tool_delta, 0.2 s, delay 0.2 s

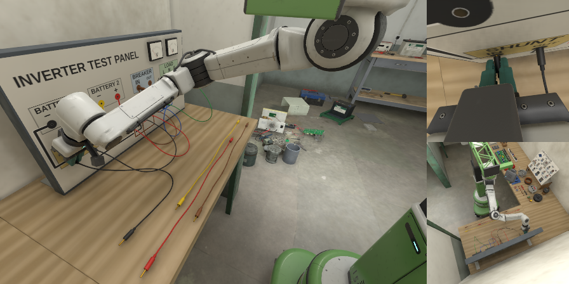R -407 396 449, -52 82 23, 40 0 92, 10. Base. Camera 518, 3 57 82, 100 -5 0

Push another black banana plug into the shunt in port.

R509501505500503500490 B500500500
